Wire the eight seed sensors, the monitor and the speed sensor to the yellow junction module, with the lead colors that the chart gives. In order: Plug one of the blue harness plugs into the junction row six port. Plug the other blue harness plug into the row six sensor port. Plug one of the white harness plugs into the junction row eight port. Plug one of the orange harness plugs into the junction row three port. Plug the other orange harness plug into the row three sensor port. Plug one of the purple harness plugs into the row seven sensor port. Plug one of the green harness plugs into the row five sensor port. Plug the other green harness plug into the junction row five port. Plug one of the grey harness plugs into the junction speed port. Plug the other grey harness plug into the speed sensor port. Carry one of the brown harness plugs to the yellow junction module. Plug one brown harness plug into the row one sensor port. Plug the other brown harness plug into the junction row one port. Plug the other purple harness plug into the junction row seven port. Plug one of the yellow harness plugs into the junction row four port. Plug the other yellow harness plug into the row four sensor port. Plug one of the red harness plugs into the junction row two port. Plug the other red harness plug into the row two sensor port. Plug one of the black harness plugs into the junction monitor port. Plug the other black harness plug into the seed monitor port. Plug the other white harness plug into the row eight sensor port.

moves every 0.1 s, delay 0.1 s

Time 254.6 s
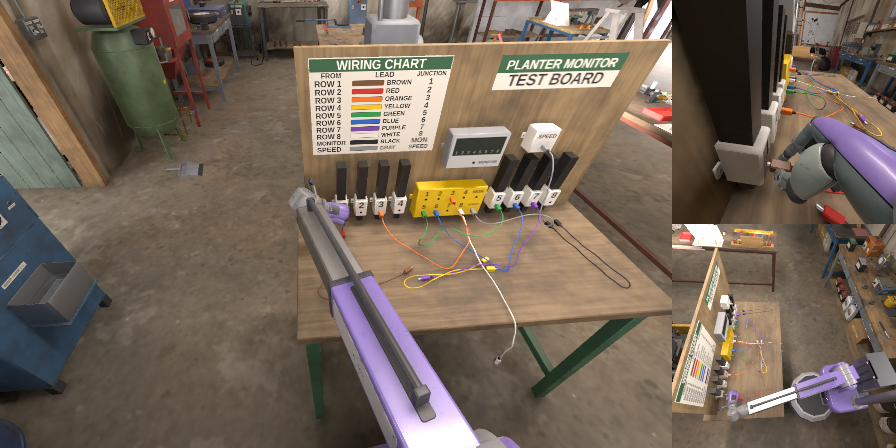C542 R509687472507584554599501486000t512540620i516563622m507533570r492529563l483531556e486644422

R501500508500500510500
hold
Rt511529484i507465485
R500501505501500501500
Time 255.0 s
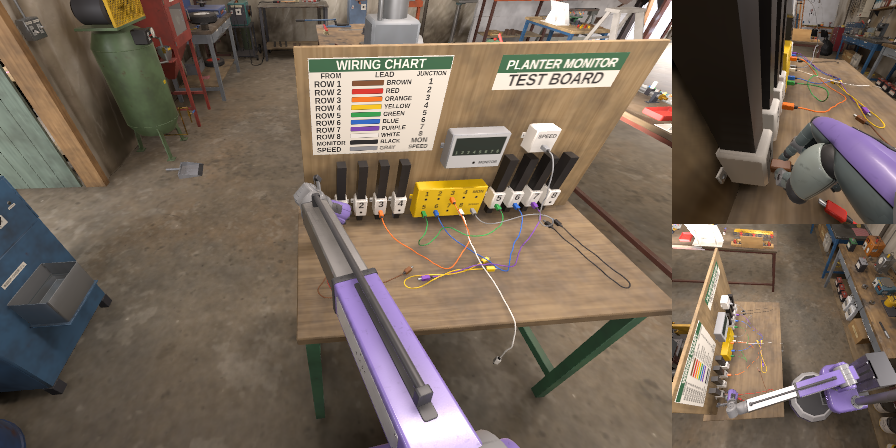C542 R509687473500584554599509486000t512540620i516563622m507533570r492529563l483531556e489641423

hold
Ri508464484
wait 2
R500501501t510523488i505470489
R501500499t504509496i502488497
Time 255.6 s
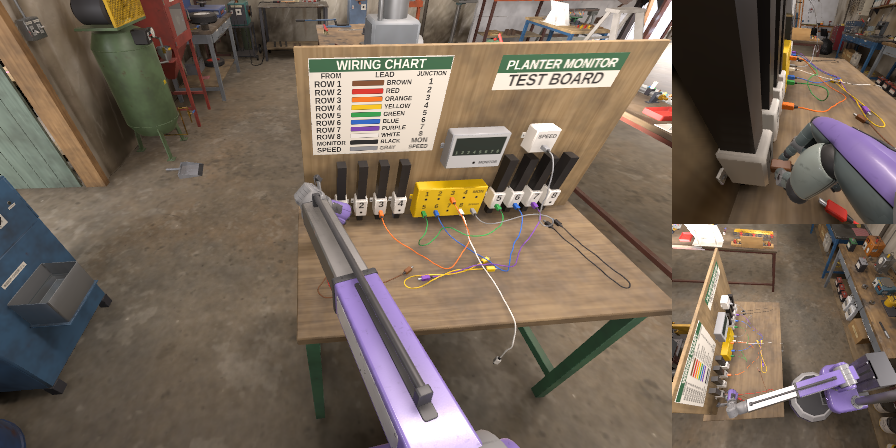C542 R509687473500584554598510485000t512540620i516563622m507533570r492529563l483531556e489641423

R501500499t499500500i500501500r500500501
Rt499500500r500501500
Rt499500500i499501500r500500499
R501499498t500500499r500500499
R501491493t500498499i499502500
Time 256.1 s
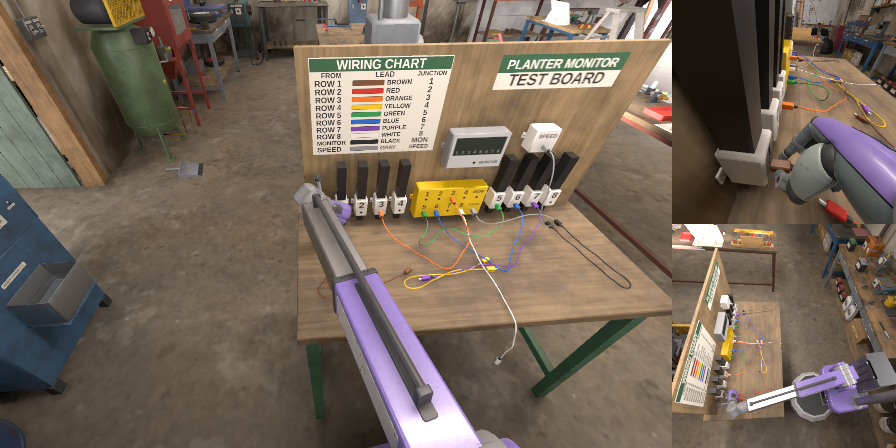C542 R509687472499584555598510486000t512538621i515566623m507532570r493529564l483531556e489641422

R504482485t501491500i500506500m500500503r500500503l500500502
R512476472500503499500t502486501i500510500m500499507r499500503l500500508
R522476461500507499500t503489502i500507500m500502508r499501509l500500506
R530483456501510499500i500502500m500501509r499501506l500501509
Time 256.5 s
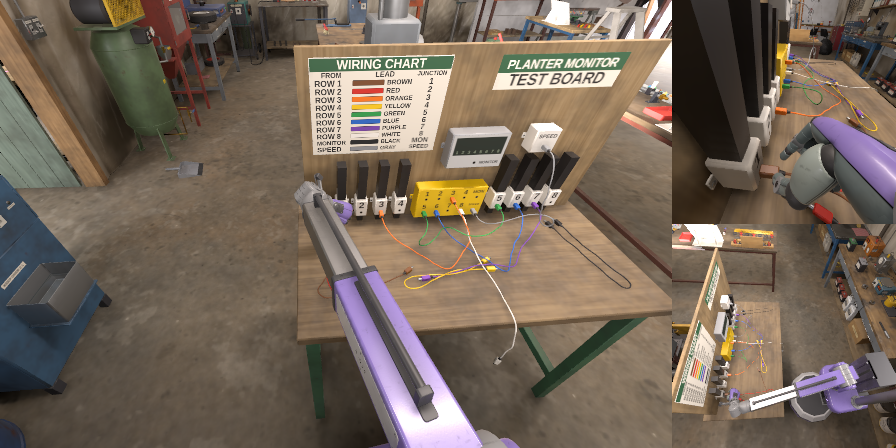C542 R511682466500584555598510484006t513531620i515571623m507532573r492529566l483531559e491636416

R535491454501512498500t502502501i500499500m499504511r499502509l500502509
R537497454501513497500t501507500i500496500
R538499455501514497500t500510500i500493500
R539500455501515497500t500504500i500490500
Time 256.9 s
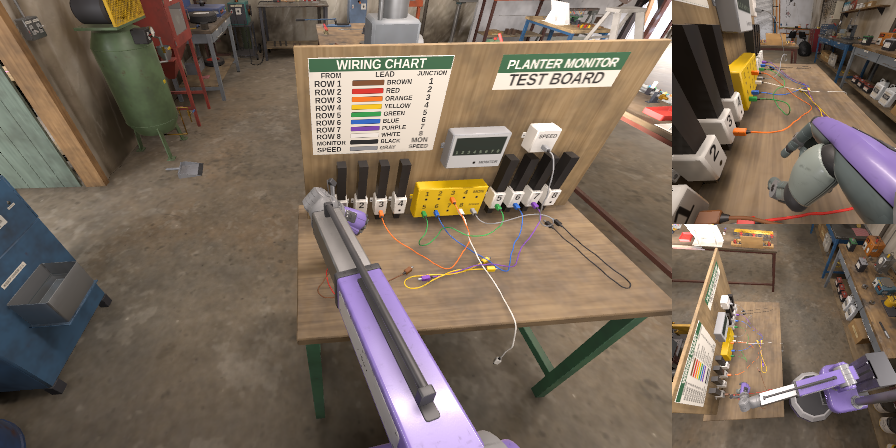C542 R524677448511583555595508470012t515528622i515573623m506535585r491531577l482532569e499633401

R538500455500515497500t500503500i501491499
R538499454500515497500t500503500i501491499
R538500454500515497500i500499500
R537503455500516497500t500503500i500499500
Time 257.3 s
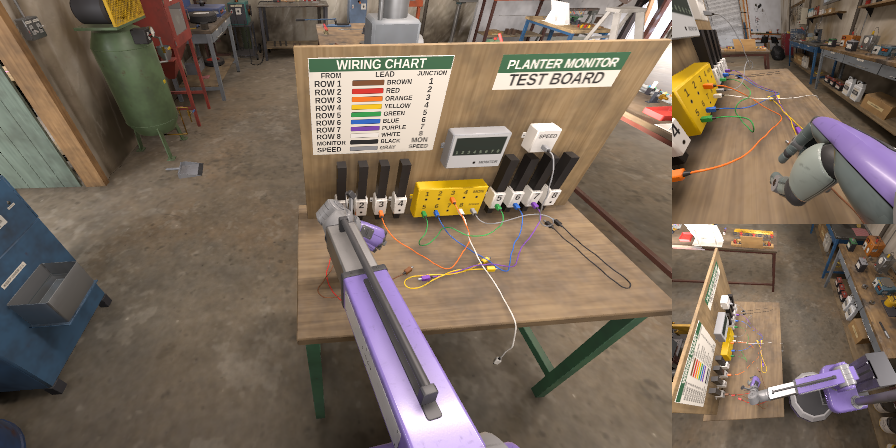C542 R540677429525581553587505451001t515534622i516562622m506536586r491531578l482532570e508634389

R534510459500515497500
R525527471500511498500
R514542483500507499500t501508497i501491498m500499499r500500498l501500499
R506538493499504499500t500501500i500499500m500500501r500500499l500500501
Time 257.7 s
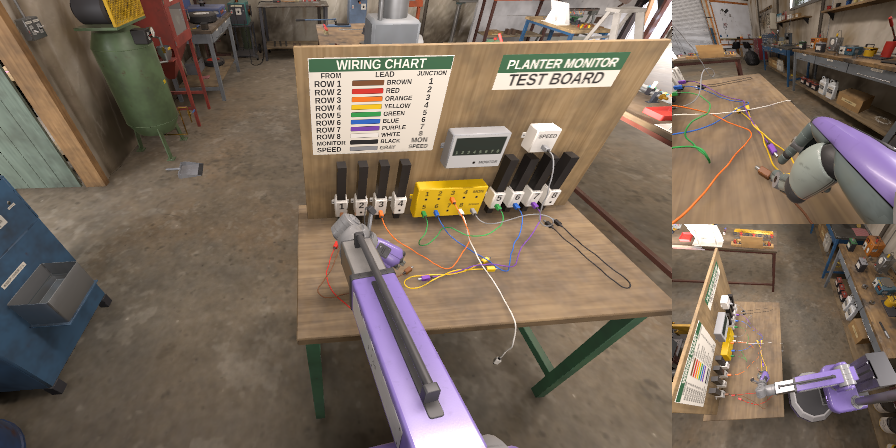C542 R554685412537580547576503435000t515536622i516561622m506536586r491531578l482532570e517644380

R502525498t500503499i500496499m501500500l500500501
R501511499t499497501i499502500m500501501
Ri500501500
hold
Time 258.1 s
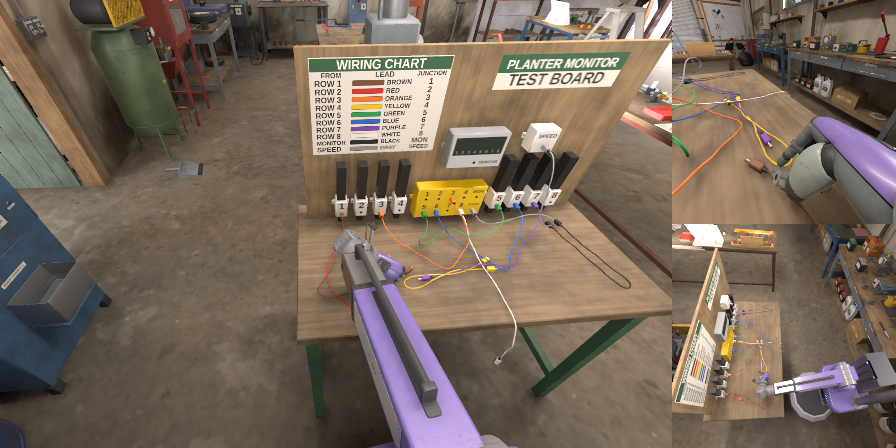C542 R555694411539580546574502433000t516539621i517557621m506536586r491531578l482532570e517650380

hold
R510502506500504500500
R520504513500509500500
R524506517500511500500
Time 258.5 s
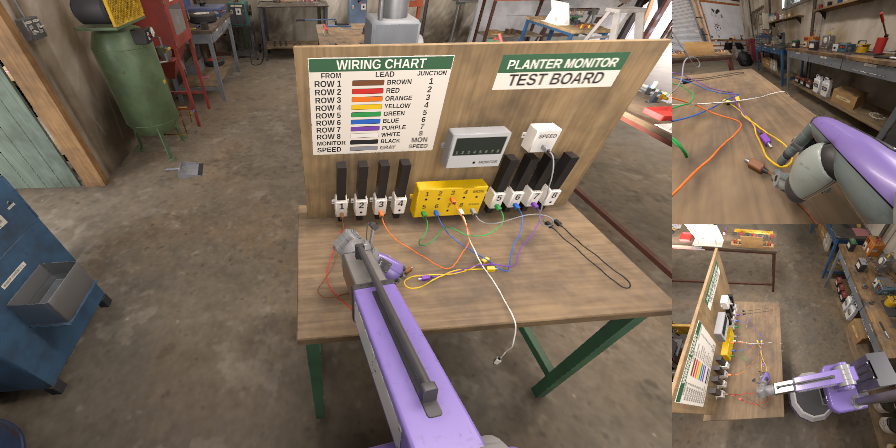C542 R556694412540580545573502432000t515537622i516558621m506537587r491531578l482532570e519650382

R523505515500510500500t500493500i499507501
R515505509500506500500t500491500i499509501
R506504503t500492500
R501503500501501500500
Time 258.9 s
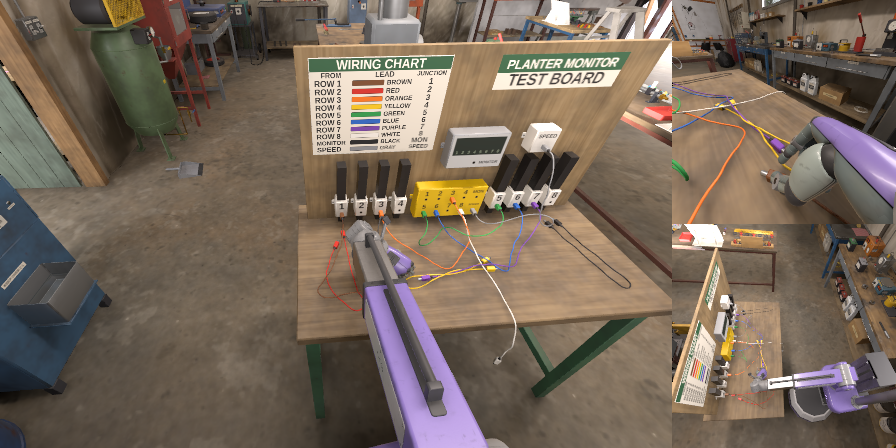C542 R565697417546580539563501423003t515532622i516564622m506537587r491531578l482532570e525652393

R500502499
R501503499500500500500
R501503500
R501505500
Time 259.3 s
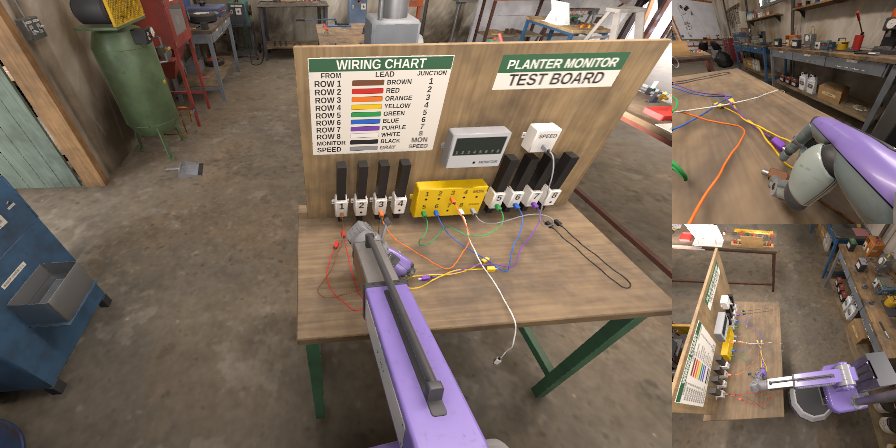C542 R565698417546580539563502422009t515528622i516567622m506537587r491531578l482532570e525654393

R501507500
R501508500
R501507500t500501500i499504500
R501504500t500505500i499501500
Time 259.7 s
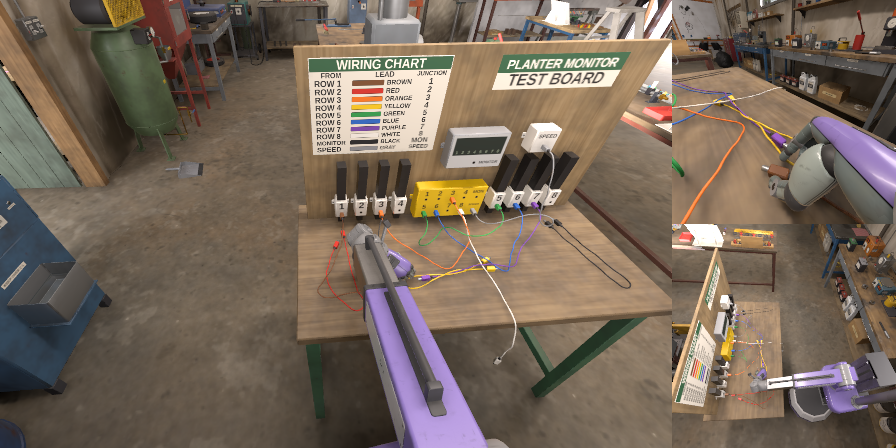C542 R565702418546580539563502422009t515528622i515567622m506537587r491531578l482532570e525657394

R501502500
Rt500504500i500500501
Rt500504500i500500501
Ri500499500
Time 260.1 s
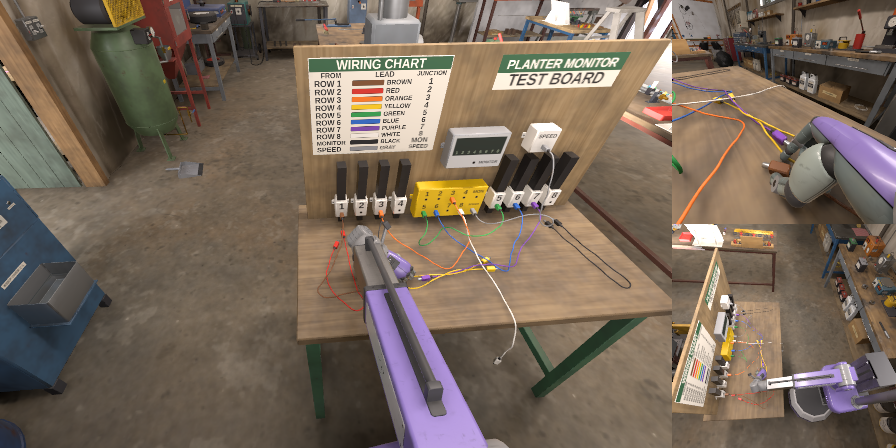C542 R566703418546580539563502422005t515532622i515568623m506537587r491531578l482532570e526658394

Rt500503500i500495499
Rt500503500i501495499
Rt500503500i500498500
Rt500501500i500501500
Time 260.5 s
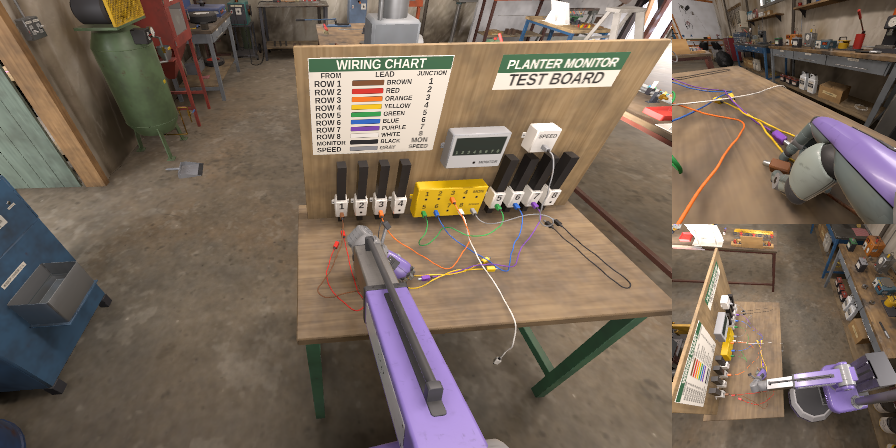C542 R566703418546580539563502422000t515536622i515565622m506537587r491531578l482532570e526658394

Rt501508496i501496499m500499498r500499498l501500499
Rt502515493i502487497m500498496r500499496l502499496
hold
Rt501513495i502485496m501498496r500499496l502500496
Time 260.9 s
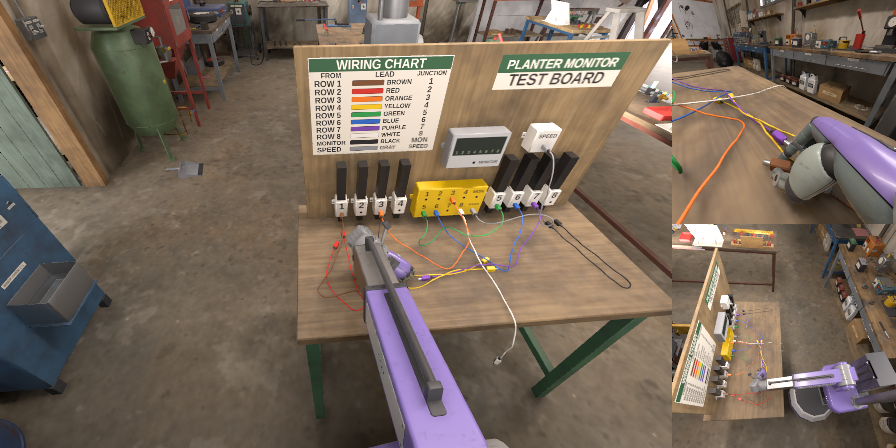C542 R566703418546580539563502422000t516540620i516565622m506536585r491531576l482531568e526658394

Rt501513495i502484496m501498496r500499496l502500496
R501493499t501514494m500498496r500499496l501500496
R501485499t502515493i503483495m500499496r500499496l501499496
R500468499500499500500t502517493i503482495m500499496r500499496l500499496
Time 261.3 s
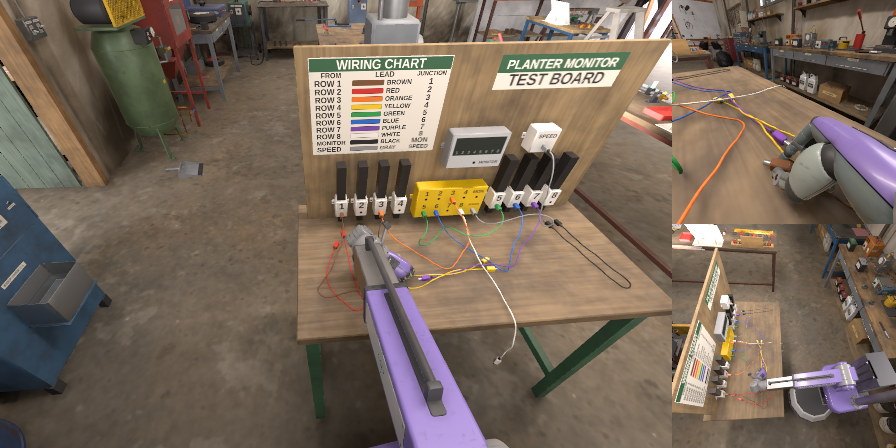C542 R566702418546580539563502422000t515539621i515564622m507534581r491530572l484531563e526657394

R500452500500497500500m500499496r500499496
R508449512499492500500t502519492i503480494m500499496r500499496l500500498
R519456528498486499500t503522489i504476492m500499496r500500496l501501498
R527468542498480498500t504525487i505472490m500499496r500500496
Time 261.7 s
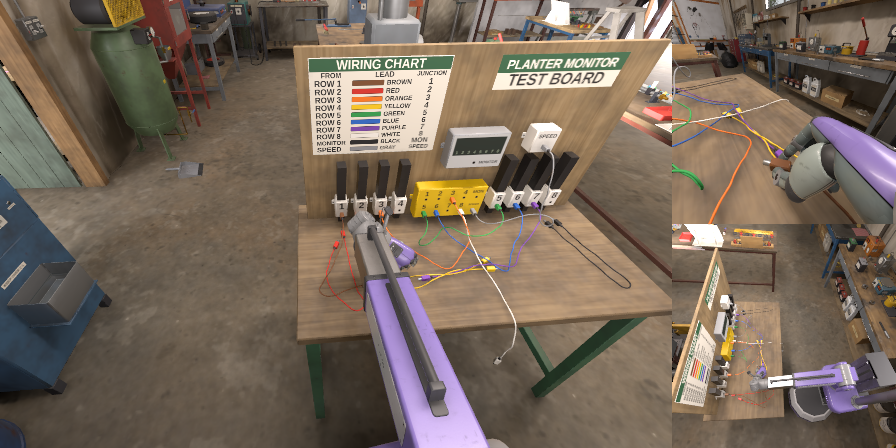C542 R566685420543580541567501426000t515540621i516564622m507533577r492528568l483530559e527643393

R530477548498474497500t504528484i505468487m500499496
R531483551499471496500t505529483i505467486m500500496r500500497
R531485552500470495500t505530483
R530487552501470495500
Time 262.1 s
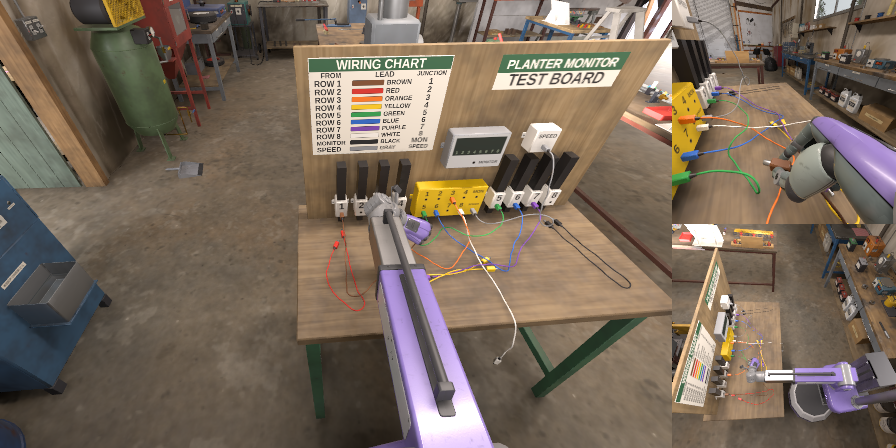C542 R578675439530581550588496452000t515540621i516563622m507532572r492528566l484531557e537635400

R530489553502470496500
R525499552502475497500
R518510551502481497500
R509513538501488498500
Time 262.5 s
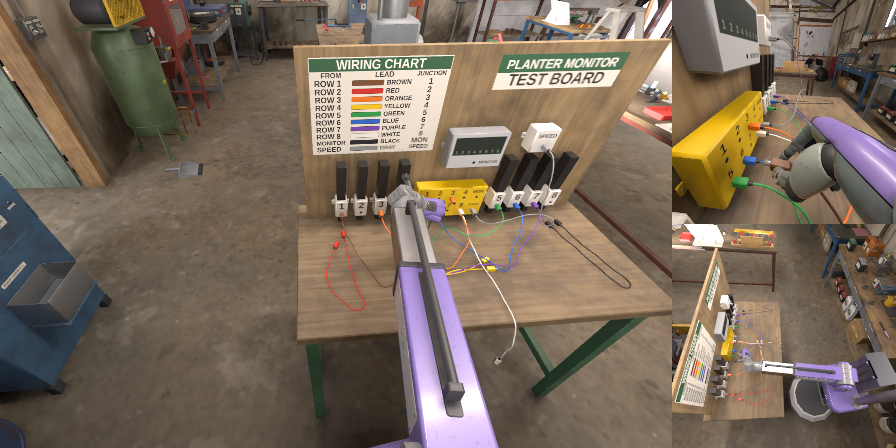C542 R588672462513580559599492490000t515540621i516563622m507533570r492528565l484531556e552634407

R503507522
R500501509
hold
R500500500501500500500
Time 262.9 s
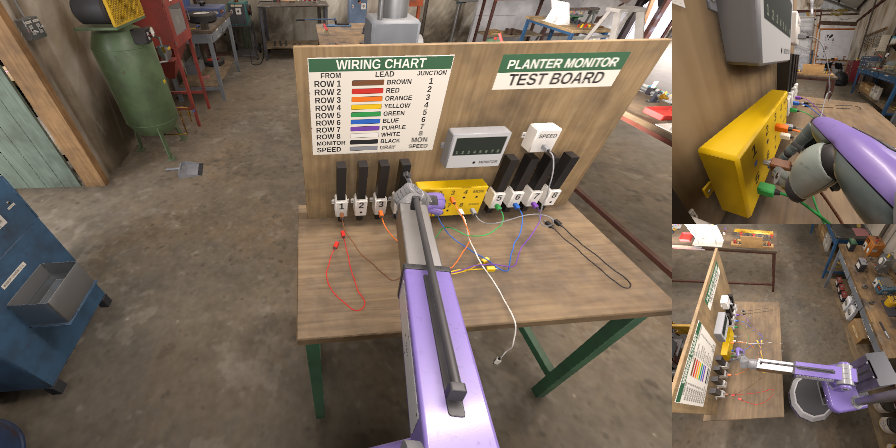C542 R591675473508579560599490500000t515540621i516563622m507533570r492528565l484531556e557637415

R500499499
R500499499
hold
hold
hold
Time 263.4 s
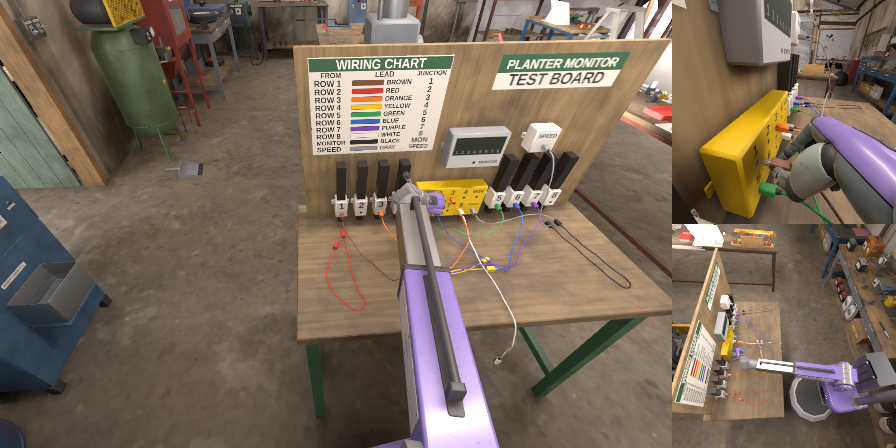C542 R591675473508579561599490500000t515540621i516563622m507533570r492528565l484531556e557638415

R499500500
R497501501
R498500502
R499499503
R500499504
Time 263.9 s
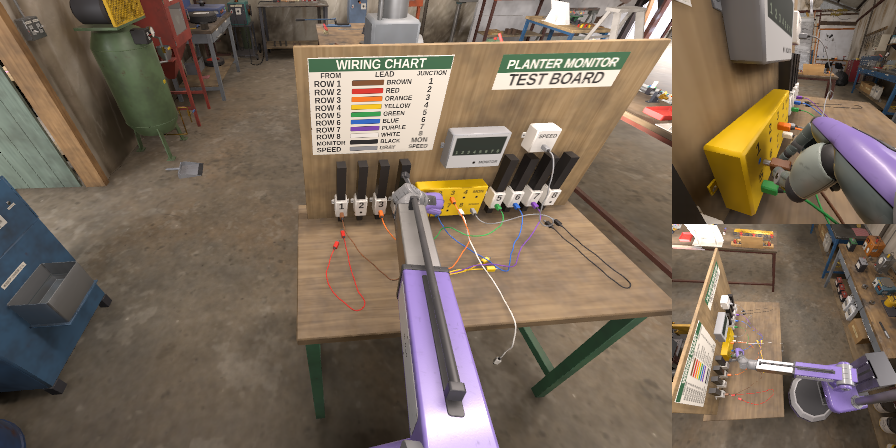C542 R590676474508579561599490500000t515540621i516563622m507533570r492528565l484531556e556638415

R499499504
R500499504
R500498504
R500499503
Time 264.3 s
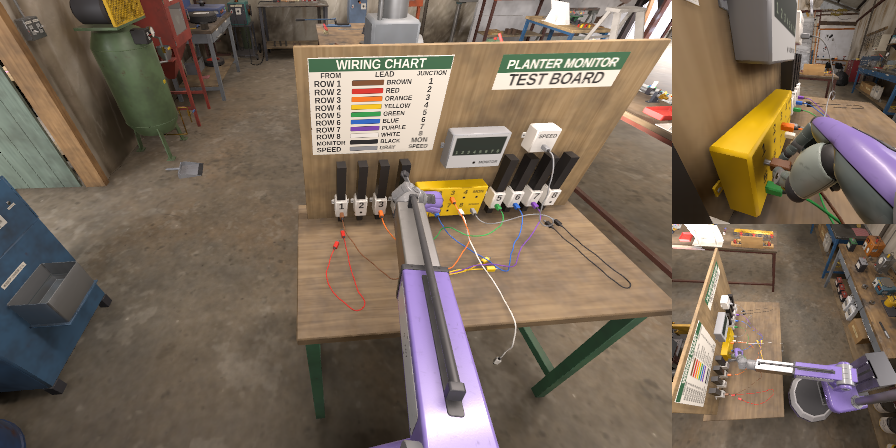C542 R590676476508579561599490500000t515540621i516564622m507533570r492528565l484531556e556638418

hold
hold
hold
R499499501500503501500
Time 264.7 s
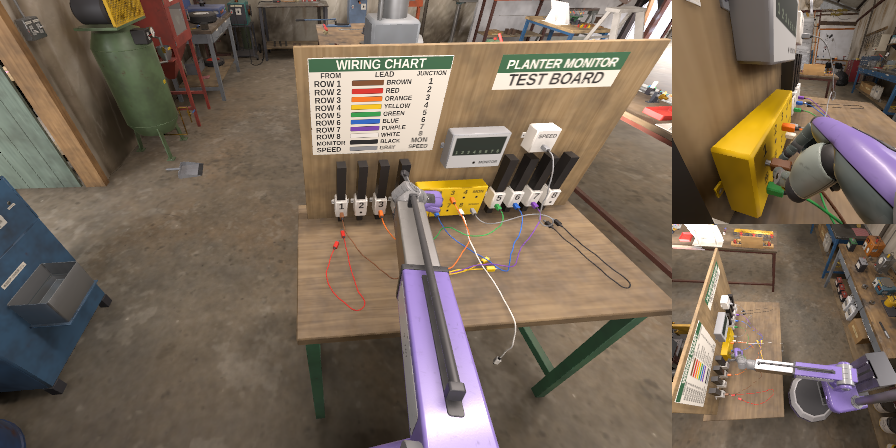C542 R590676477508579561599490500000t515540621i516564622m507533570r492528565l484531556e556638418

R498500502500507501500
R498500503500507500500
R498500504501505500500t505528484r500500497l500500501
R499500505501504501500
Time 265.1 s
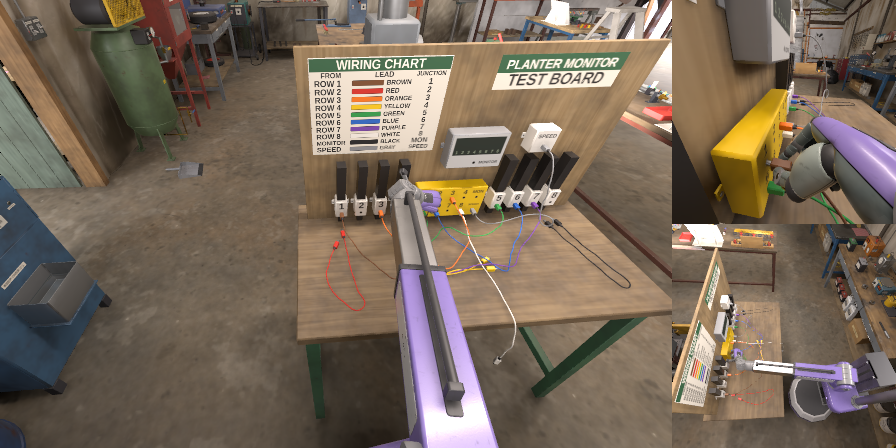C542 R589676477513579560599490491000t514540620i516564622m507533570r492528565l484531556e553638422

R499500506500504502500
R499500507500503504500
R499500507500503506500
R499500507500502508500t509527485i507466485
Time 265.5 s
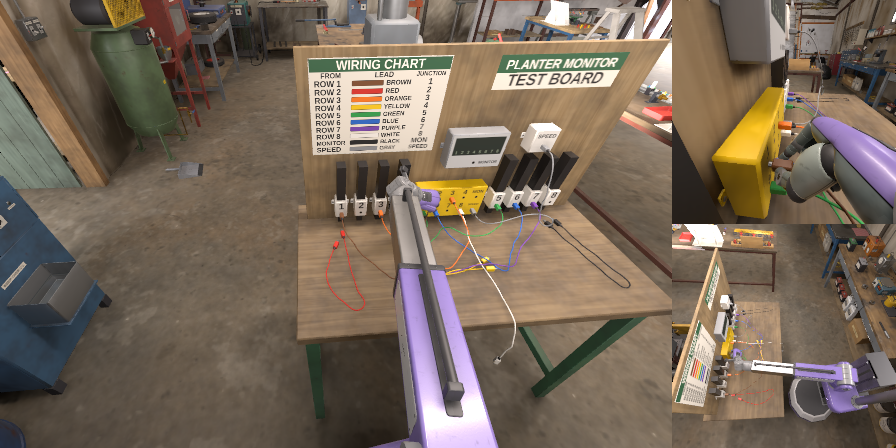C542 R589676479512579559599496485000t512541620i515564622m507533570r492528564l483531556e553637425

R499500508500501508500
R500500508500501509500
R500500509500500509500t508528483i506466486
R499501508500499506500
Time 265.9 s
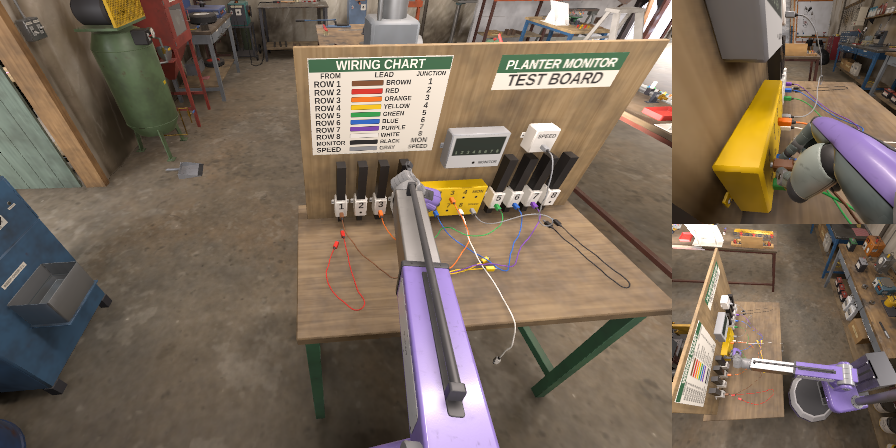C542 R589675479505581559598506483000t511542620i515565622m507533570r492528564l483531556e555634427

hold
hold
R499500502t508523487i505470489
R500500499t503510496i501487497r500500499l500500501
Rt499500500i501500500r500500499l501500500
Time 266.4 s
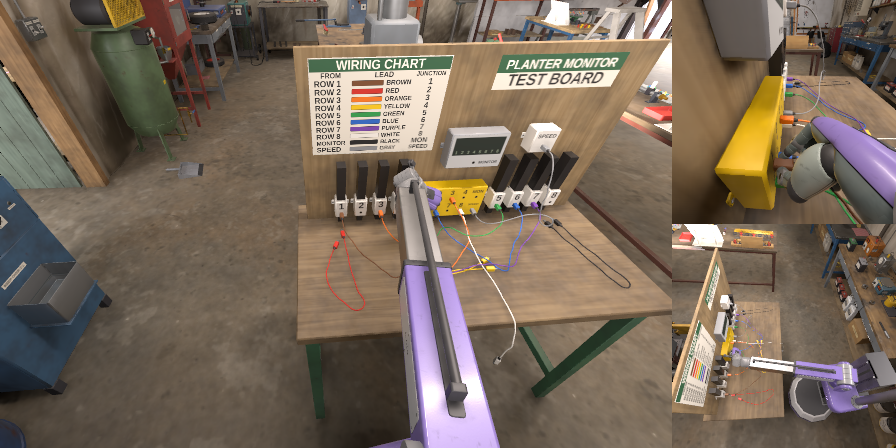C542 R589676480502581559598509483000t511543619i516565623m507532570r492528564l483531556e557633427

Rt499500500i501501500r499500500l501500500
Rt500500499r499500500l501500500
R500499498t500499500i500499500r500500499l500500501
R501494490t501498500i500501500r501500500
